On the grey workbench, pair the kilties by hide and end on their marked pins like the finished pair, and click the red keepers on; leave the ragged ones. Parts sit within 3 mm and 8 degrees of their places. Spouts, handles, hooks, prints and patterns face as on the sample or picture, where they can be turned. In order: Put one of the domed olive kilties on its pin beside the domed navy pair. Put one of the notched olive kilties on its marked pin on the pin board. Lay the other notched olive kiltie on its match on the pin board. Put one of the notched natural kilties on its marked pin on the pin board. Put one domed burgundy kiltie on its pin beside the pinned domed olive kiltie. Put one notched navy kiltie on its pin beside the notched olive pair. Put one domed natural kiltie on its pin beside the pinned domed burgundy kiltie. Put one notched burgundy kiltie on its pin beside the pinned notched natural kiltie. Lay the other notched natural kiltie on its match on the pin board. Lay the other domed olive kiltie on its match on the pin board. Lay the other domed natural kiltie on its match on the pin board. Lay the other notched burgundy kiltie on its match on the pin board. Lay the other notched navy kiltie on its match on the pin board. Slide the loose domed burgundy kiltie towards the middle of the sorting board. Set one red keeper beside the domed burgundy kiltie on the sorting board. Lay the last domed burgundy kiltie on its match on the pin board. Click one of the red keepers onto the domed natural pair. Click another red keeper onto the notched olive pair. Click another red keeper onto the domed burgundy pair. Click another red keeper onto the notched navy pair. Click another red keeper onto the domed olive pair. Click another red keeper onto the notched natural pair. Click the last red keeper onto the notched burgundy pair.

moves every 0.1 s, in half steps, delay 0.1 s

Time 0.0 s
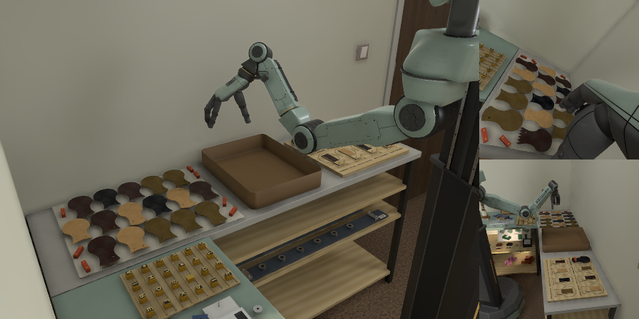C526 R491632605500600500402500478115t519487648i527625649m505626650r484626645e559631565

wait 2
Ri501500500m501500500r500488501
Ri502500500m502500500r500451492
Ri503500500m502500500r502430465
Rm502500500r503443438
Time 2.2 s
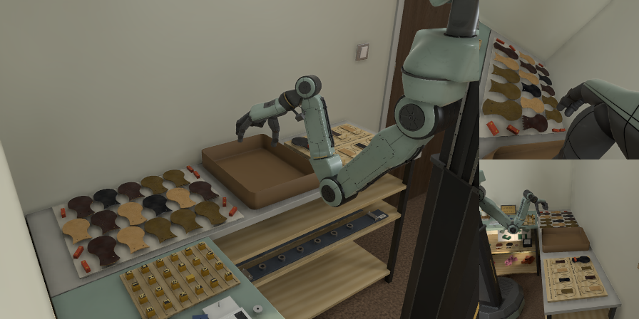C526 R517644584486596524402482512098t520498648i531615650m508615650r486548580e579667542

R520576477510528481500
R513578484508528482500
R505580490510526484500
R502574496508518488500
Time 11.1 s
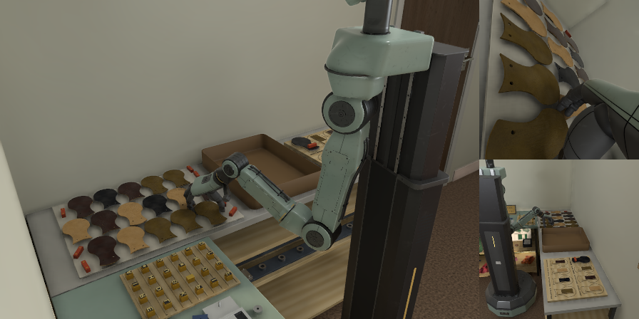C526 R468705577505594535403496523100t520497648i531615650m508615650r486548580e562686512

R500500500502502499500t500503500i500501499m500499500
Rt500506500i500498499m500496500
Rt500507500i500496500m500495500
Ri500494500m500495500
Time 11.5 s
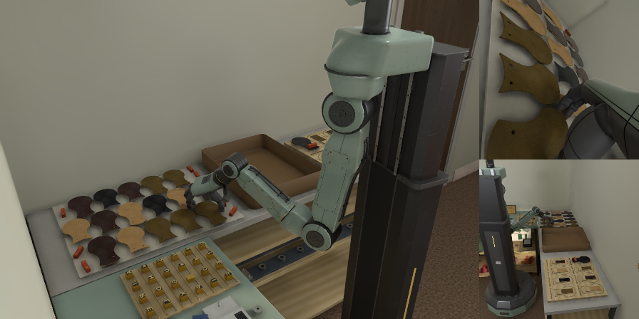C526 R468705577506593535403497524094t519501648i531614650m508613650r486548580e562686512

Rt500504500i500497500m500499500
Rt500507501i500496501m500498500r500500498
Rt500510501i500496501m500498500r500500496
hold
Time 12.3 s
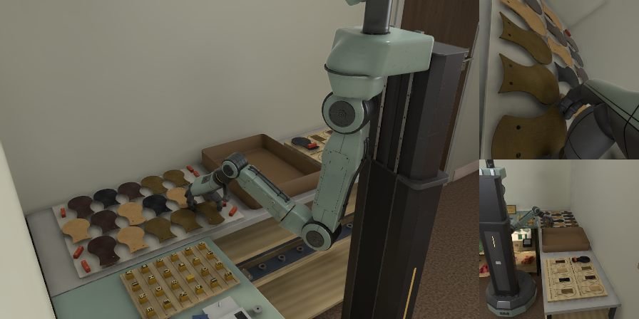C526 R468705577505593535403497524079t519509649i530609650m508607650r486548574e562686512

R500496500r500502499
R500486500t501500500r500501501
R500474500r500500503
R501454502i500499500m500501500r500499503
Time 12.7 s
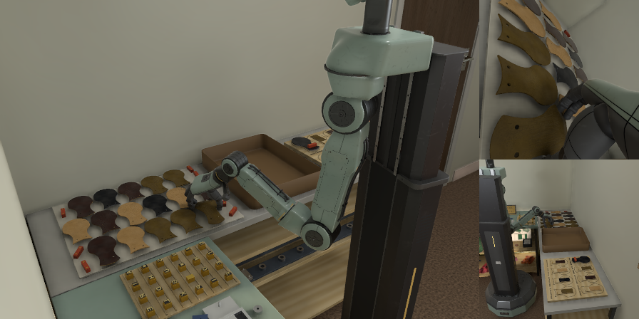C526 R468703577505593535403497524080t520508649i531608650m508606650r486550573e561686512

R503434503499500498500t500501500r500499503
R510416515499502498500
R522408531500504497500t500501500r500500502
R538418550499504496500
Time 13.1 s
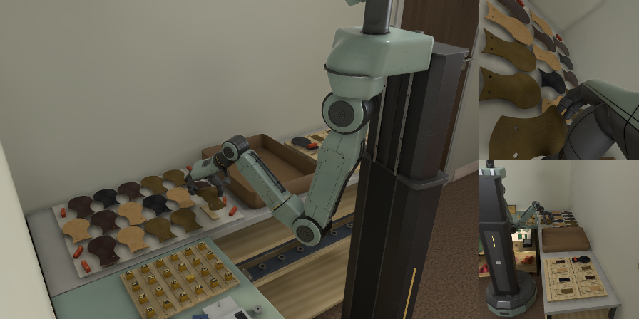C526 R470687580506593535403497525081t520508649i531609650m508607650r487549576e555685516

R549434566
R557454575499502496500t500501500r500500501
R562468581500504494500
R565480584
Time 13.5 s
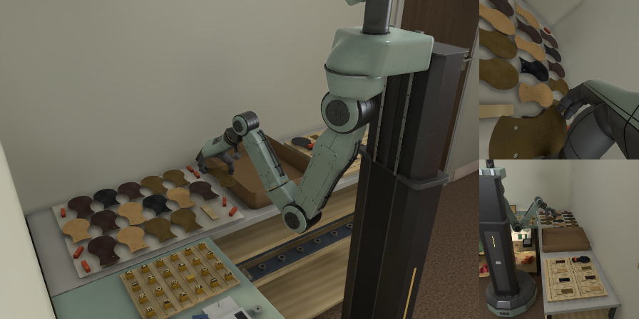C526 R481674594509593534404500526082t520507649i531609650m508607650r486549578e548681528

R565490584500504497500
R565496584500504497500
R563498585502502496500
R563498585502502496500
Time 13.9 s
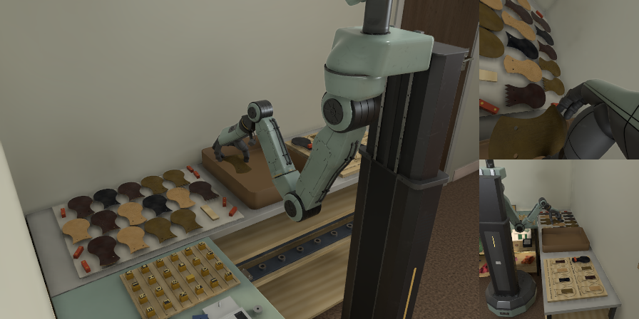C526 R496672614512593534404502529082t520507649i531609650m508607650r486549578e550679538

R565500584500504497500
R565500584500504497500
R565498584
R565498584502504496500
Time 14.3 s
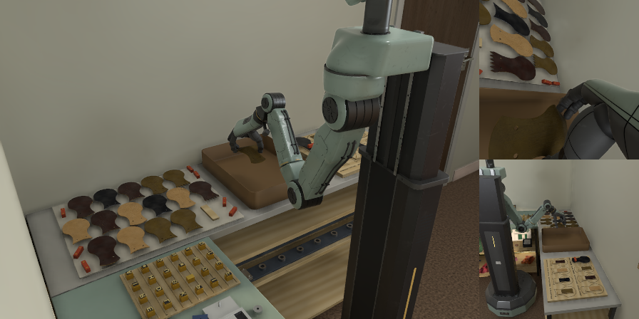C526 R510672633514593533405504530082t520507649i531609650m508607650r486549578e554675549

R565500584
R565500584
R565498584500504497500
R565498584502504496500
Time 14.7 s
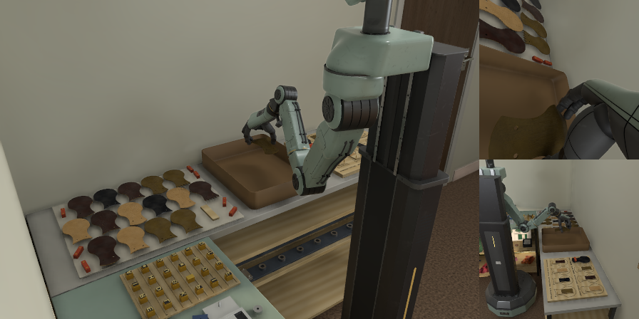C526 R525672652517593533405506532082t520507649i531609650m508607650r486549578e559669560

R563498583503502497500
R563500583500502497500
R565500584500504497500
R562498584503504497500
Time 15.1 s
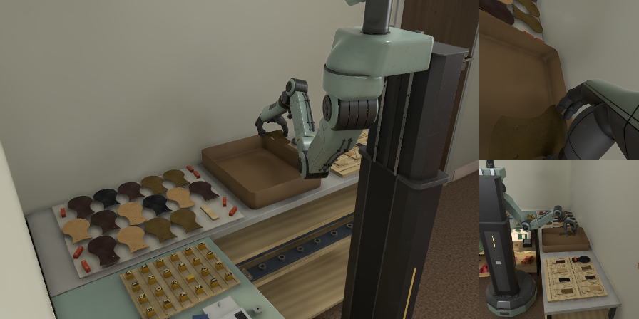C526 R537672669519593532406508534082t520507649i531609650m508607650r486549578e564661573

R559498581503502497500
R551498565
R536498545502502499500
R517498525
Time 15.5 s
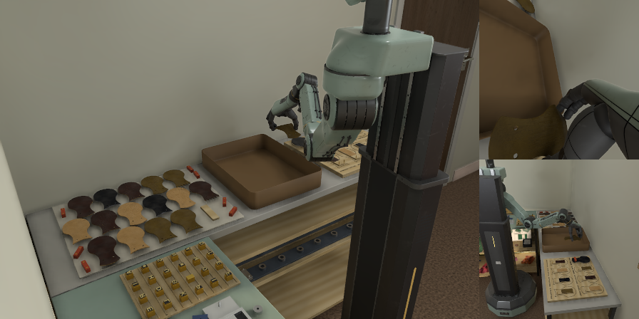C526 R551672688521592532407509535082t520507649i531609650m508607650r486549578e570650583

hold
R499500498502500499500
hold
B500500501
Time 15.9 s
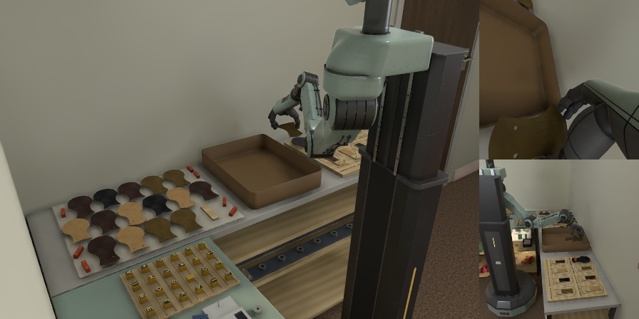C526 R553672690522592532407509536082t520507649i531609650m508607650r486549578e571648585

B500500509
B500500523
R496500498 B500500537
B500500545
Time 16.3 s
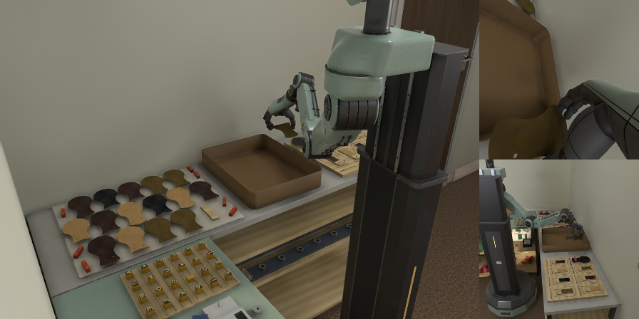C526 R545672688520592533406509532082t520507649i531609650m508607650r486549578e569648585

R496498498 B500500548
B500500544
B500500534
R503500500 B500500520
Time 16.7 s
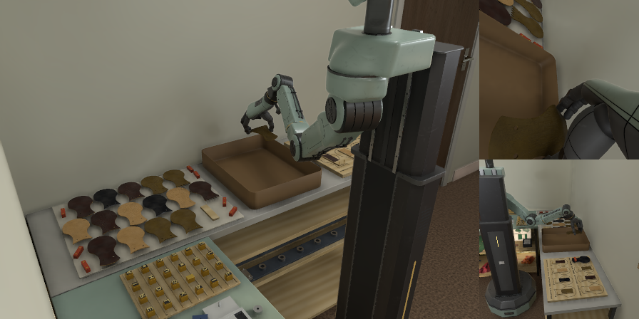C526 R522672680516592536402510520082t520507649i531609650m508607650r486549578e558648581

R504500502 B498500507
B493500500
B485500498
R504500502 B475500499
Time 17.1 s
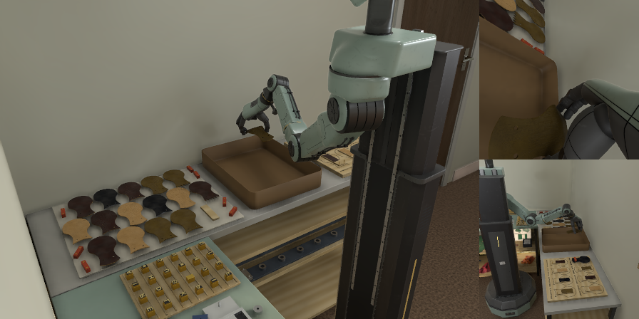C526 R518672679515592537402510516082t520507649i531609650m508607650r486549578e557648580

B467500499
B460500500
B454500500
B449500500
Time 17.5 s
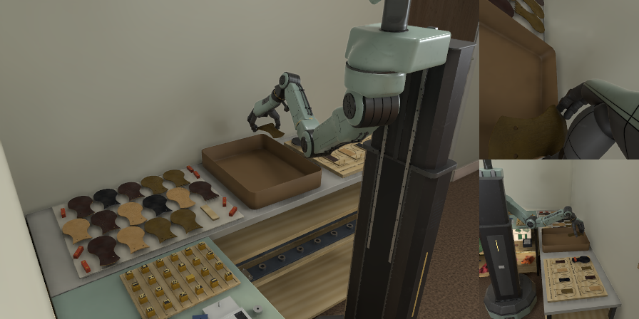C526 R532672688515592536402510516082t520507649i531609650m508607650r486549578e569648588

B445500500
B442500500
B440500500
B440500500
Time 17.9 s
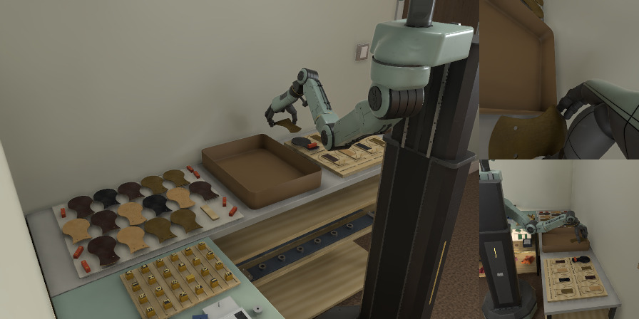C526 R553672702515592536402510516082t520507649i531609650m508607650r486549578e589648602

B441500500
B444500500
B448500500
B452500500
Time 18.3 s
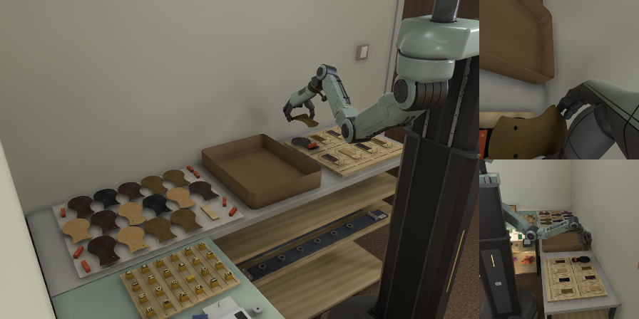C526 R574672716515592536402509516082t520507649i531609650m508607650r486549578e611648616

B458500500
B465500500
B473500500
B481500500
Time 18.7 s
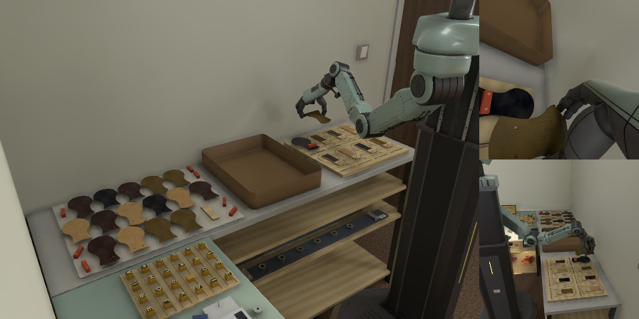C526 R588672725515592536402509516082t520507649i531609650m508607650r486549578e627648627

B490500500
hold
hold
R511514501500502500500
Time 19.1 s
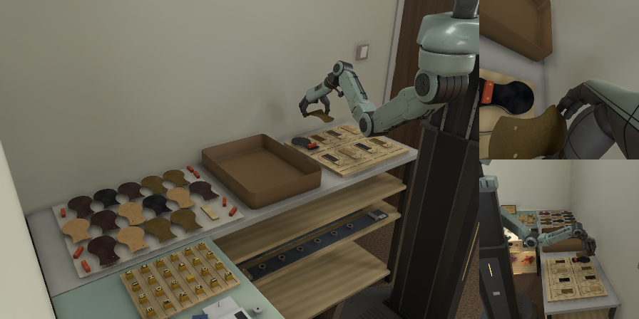C526 R592672728515592536402509516082t520507649i531609650m508607650r486549578e631648630

R526534506501504502500
R525560507500506503500
R514576504500506503500
R506580500501504502500
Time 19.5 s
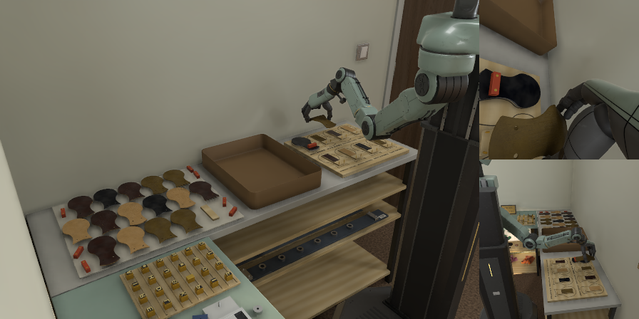C526 R596682729515592535402508520082t520507649i531609650m508607650r486549578e633650628

R503574500501504502500
R502556499
R502536499
R500518500
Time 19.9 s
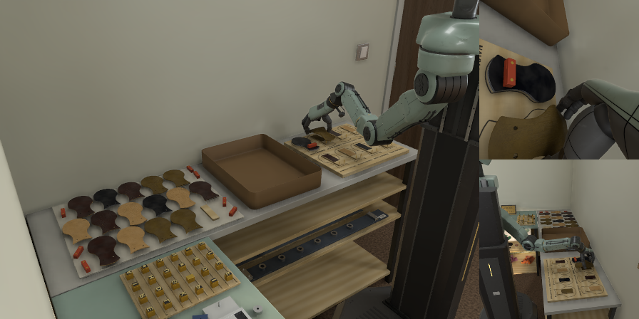C526 R597697729515592535403507522082t520507649i531609650m508607650r486549578e635655624

hold
R499498498
hold
R502500499
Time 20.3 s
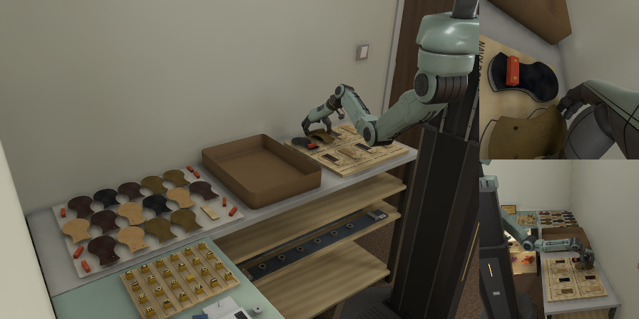C526 R597698729515592536403507522082t520507649i531609650m508607650r486549578e635655624

R504504502500502500500
R505506503
R504508502500502500500
R501510502
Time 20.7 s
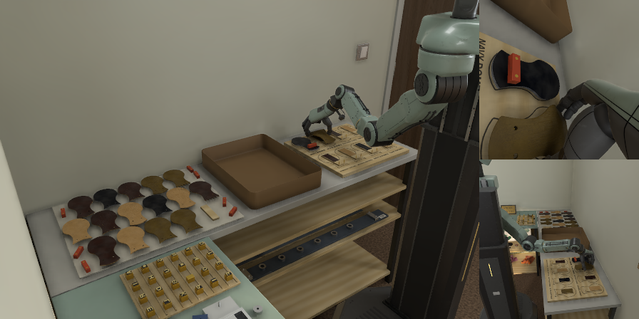C526 R597699730515592535403507523082t520507649i531609650m508607650r486549578e635655624

R500510500
R499508498
R499506498
hold
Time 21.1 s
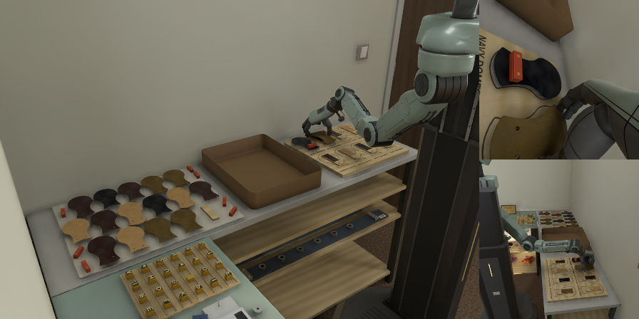C526 R597701730515592536403507523082t520507649i531609650m508607650r486549578e635656623

R502504499500500500500
hold
hold
R500504500499498498500
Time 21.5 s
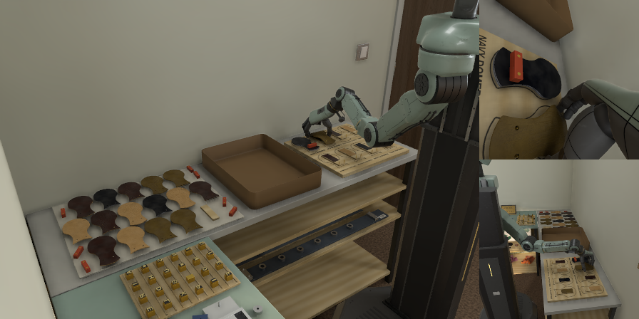C526 R598701730515592536403506523082t520507649i531609650m508607650r486549578e635656623

R500504500500496500500
R499504498504498502500
R500506497508500503500
hold
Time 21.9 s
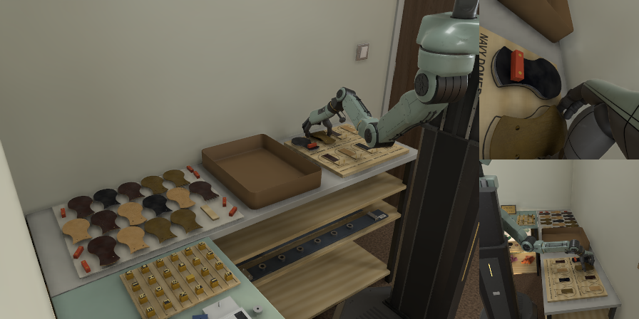C526 R598701730513592537403505522082t520507649i531608650m508607650r486549578e636656623

R500504500503500500500
hold
hold
R497506500497498503500t500501500
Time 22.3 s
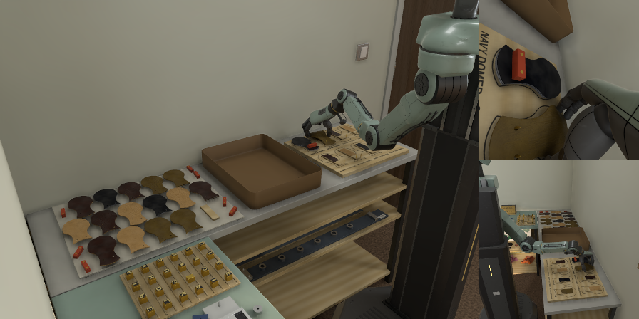C526 R597701730512591540403503522082t520507649i531608650m508607650r486549578e636658621

R496508501494498508500
R494508502492498509500t500499500i500501500
R494508502492498507500i501502500m500501500
R497506500495500504500i501502500m500502500
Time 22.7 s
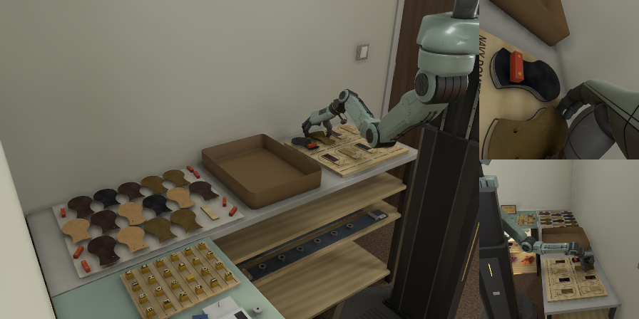C526 R596702730506593536402498521084t520505649i530608650m508607650r486549578e637657623

R499500498t500500501i501503500m500502500
R500486500t500498500i501504500m500504500
R498468501m500502500
R499442498t500496500i500505500m500504500
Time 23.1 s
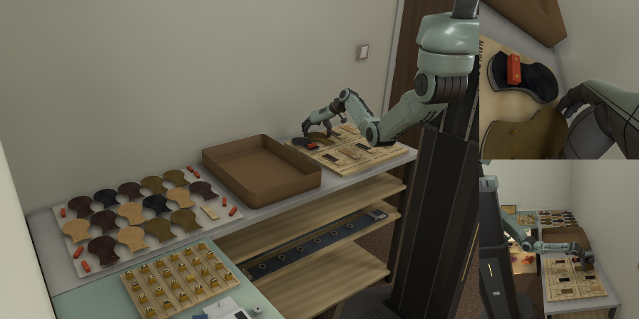C526 R596700730505594535402497521091t520502649i531613650m508611650r486549578e637656624

R495420494t500494500m500504500r500500501
R486408483t500496500i499502500
R475406471i500499500r500500501
R459418456
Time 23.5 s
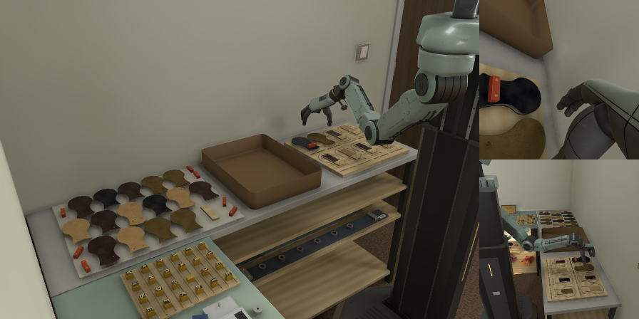C526 R594682727505593536402497521100t520497649i531617650m508615650r486549579e636654625

R446432441i500499500
R440450430
R432464424
R429480421
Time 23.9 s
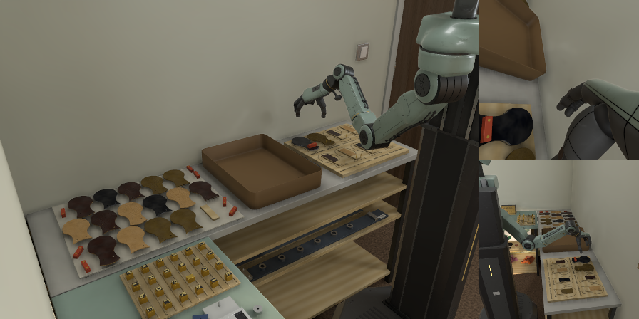C526 R584669716505593536402497521099t519497649i531615650m508615650r486549579e631657621

R428490420500500500500
R427496418
R428498420
R429500421
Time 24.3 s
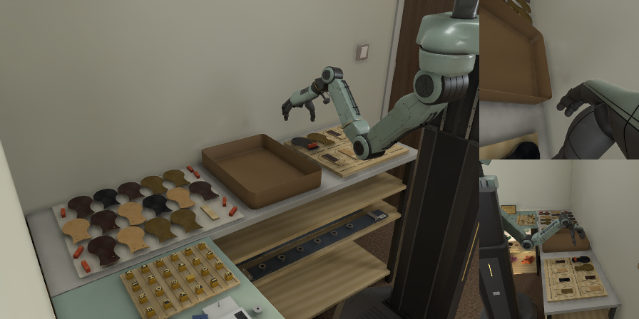C526 R566666696505593536402497521099t520497649i531615650m508615650r486549579e623663612

R428502420500498500500
R428500420
R428500420
R428500420500500500500
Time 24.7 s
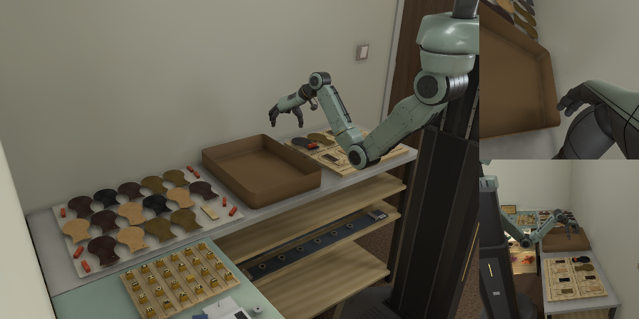C526 R550666678505593537402497521099t520497649i531615650m508615650r486549579e616667602

R428500420
R429500421
R431502420
R431500420
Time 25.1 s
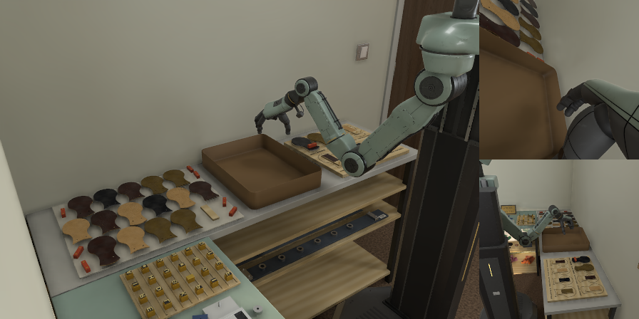C526 R534666660505593537402497521099t520497649i531615650m508615650r486549579e609669593

R429500421
R428500420
R428500420
R429500421
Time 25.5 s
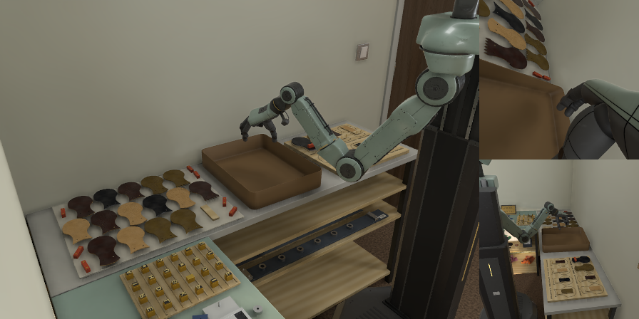C526 R519666641505593537402497521099t520497649i531615650m508615650r486549579e601669584

R431500420
R429498418501500502500
R428498420
R428500420
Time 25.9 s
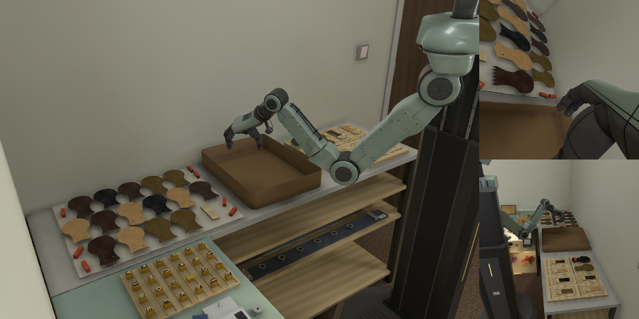C526 R503666623505593537402497521099t520497649i531615650m508615650r486549579e593667576

R428500420500498500500
R429500421
R429498421501498502500
R431500420
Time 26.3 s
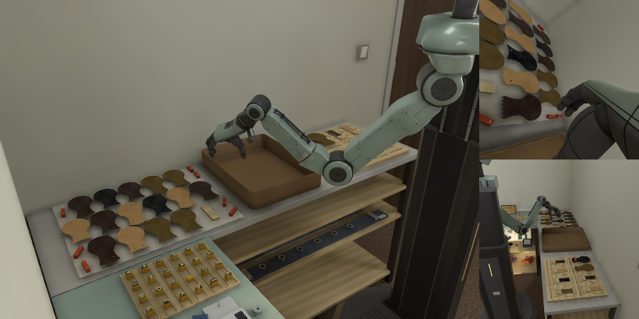C526 R487666605506593538402497521099t520497649i531615650m508615650r486549579e584662567

R429500418
R429498418
R429498421501500502500
R429500421
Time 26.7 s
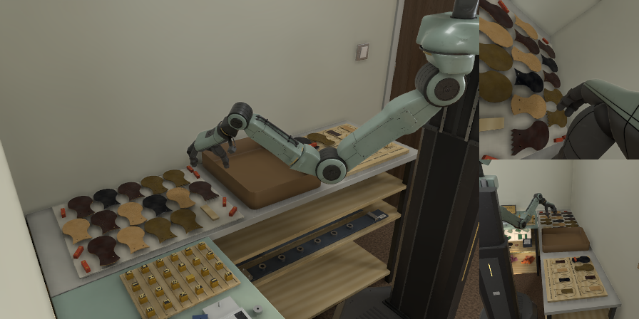C526 R473666589505592538402497521099t520497649i531615650m508615650r486549579e575655558

R428500420
R431498420
R435498424
R444500438
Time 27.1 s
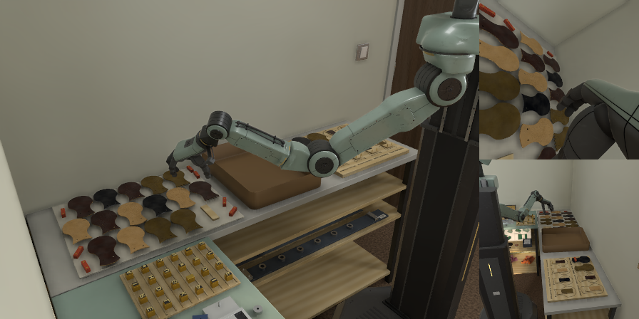C526 R458666571506592539402497521099t520497649i531615650m508615650r486549579e565643549

R459500456
R479500479
R495498494
hold
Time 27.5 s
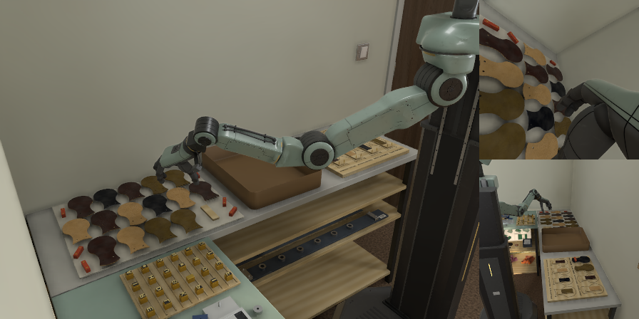C526 R448666560505592539402497521099t520497649i531615650m508615650r486549579e559633543

hold
hold
hold
hold
R500500503
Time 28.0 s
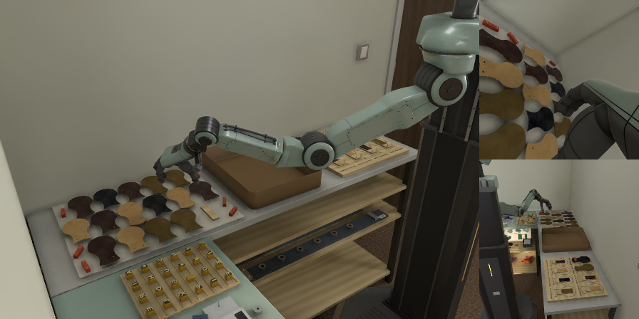C526 R448666560505592538402496521099t520497649i531615650m508615650r486549579e559634544

hold
hold
hold
R520500520t500499500i500501500m500501500
R541500544
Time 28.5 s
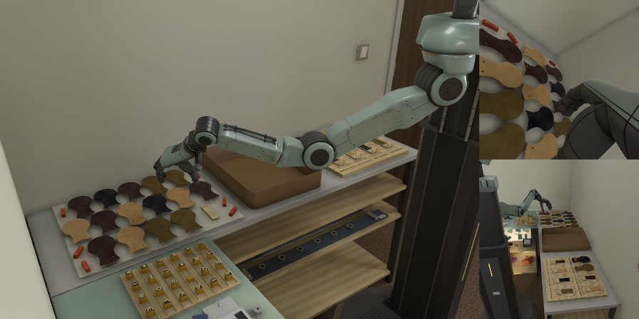C526 R448666561505592538402496521099t520497649i531615650m508615650r486549579e559634544

R555500564
R565498576
R571500579
R569502580502500499500
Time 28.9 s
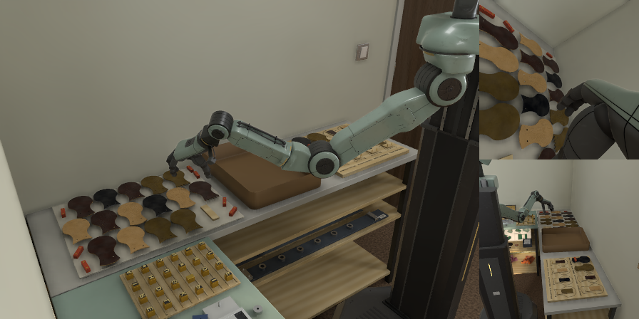C526 R458666571504592538402496520101t519496649i531616650m508616650r486549579e567646551

R569500580
R571500582
R572500583
R571500582
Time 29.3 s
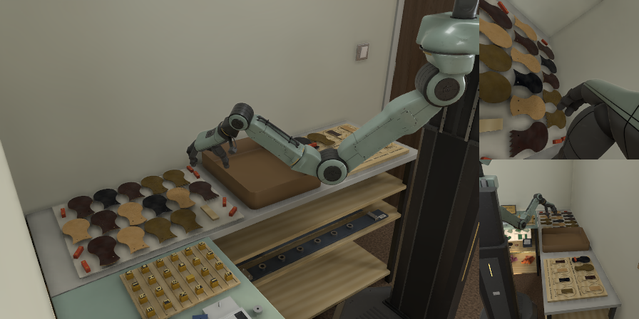C526 R475666592504592539402496520101t519496649i531616650m508616650r486549579e577657559

R571500582
R569500580
R571500579
R571500579
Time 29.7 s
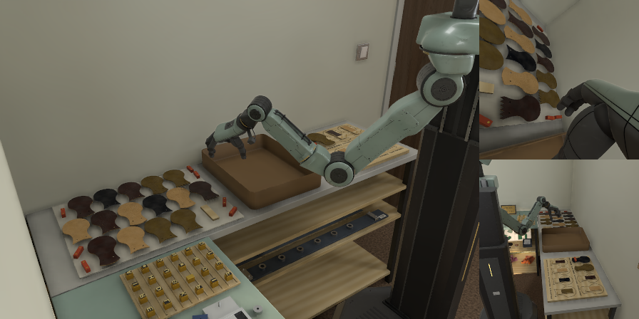C526 R489666608504592539402496520101t519496649i531616650m508616650r486549579e586663568

R569500580
R568500579
R569498580
R571500579
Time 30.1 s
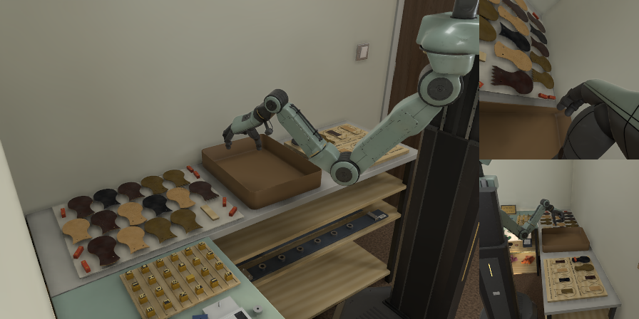C526 R504666626504592539402496520101t519496649i531616650m508616650r486549579e594667576

R571500579
R570500577
R568500579499498498500
R568500579
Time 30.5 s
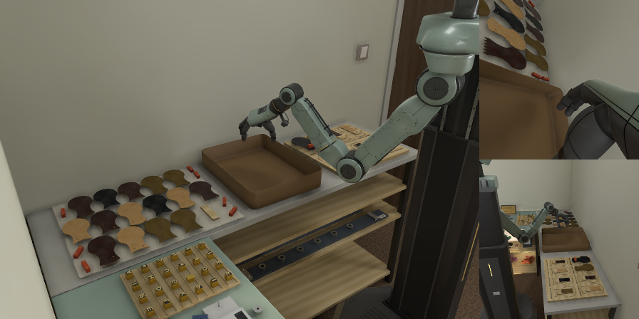C526 R521666646504592539402496520101t519496649i531616650m508616650r486549579e602669584

R569500580
R571500579
R571498579
R570500577
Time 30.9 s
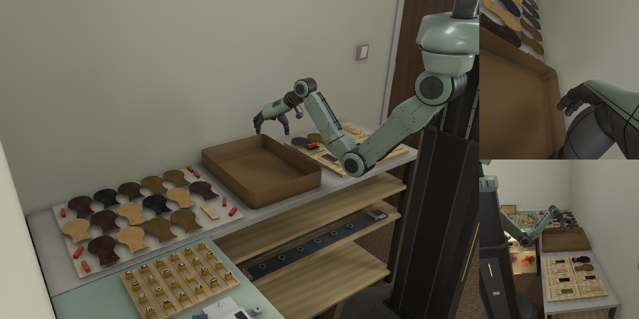C526 R537666664504592538402496519101t519496649i531616650m508616650r486549579e609669593

R568500579
R569498580
R571498579
R570500577
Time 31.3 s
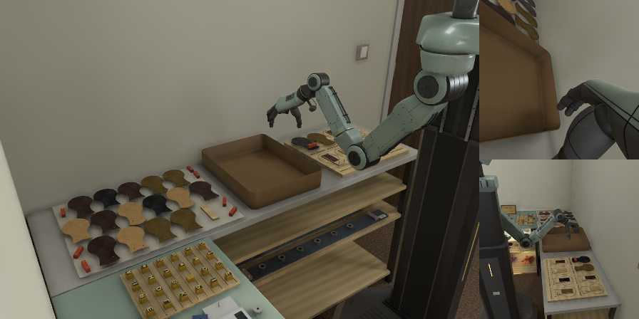C526 R552666682504592538402497519101t519496649i531616650m508616650r486549579e616667603

R570500577
R570500577
R569500580503500500500
R569500580
